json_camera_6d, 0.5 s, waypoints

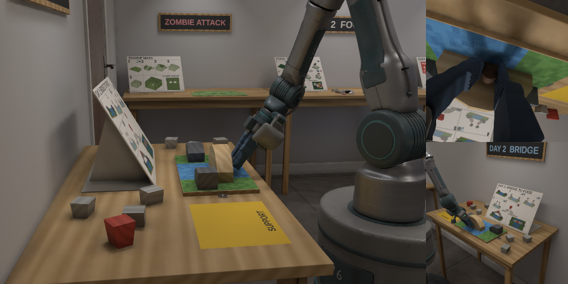R 66 61 1231, -57 81 11, 15 23 -96, 23. Camera 385, 1 -97 -23
{"arm": {"position": [0.066, 0.061, 1.231], "rotation": [0.808, 0.534, 0.251, 0.147, 0.230, -0.962], "gripper": 0.023}}

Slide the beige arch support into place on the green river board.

{"arm": {"position": [0.065, 0.052, 1.262], "rotation": [0.807, 0.551, 0.211, 0.097, 0.228, -0.969], "gripper": 0.015}}
